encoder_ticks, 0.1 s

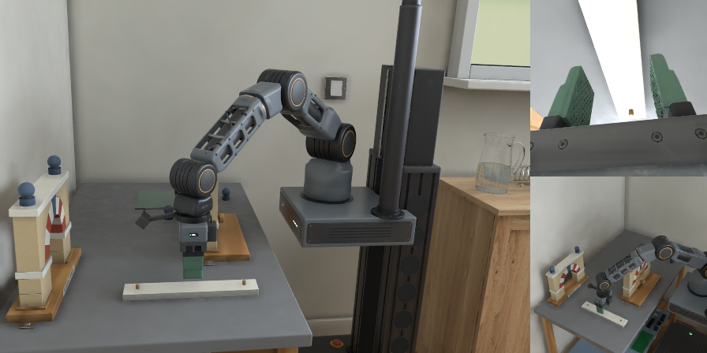R joints -45 54 70 0 56 45, 467 405 62, 0 0 -100, 0 -100 0, 57. Torso joints 466. Base. Camera 504 1375 510, -18 -95 -25, -98 17 5
1538,2658,2845,2046,2688,2558,57,466,0,0,2048

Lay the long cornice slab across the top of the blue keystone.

1538,2669,2846,2047,2674,2557,57,466,0,0,2048
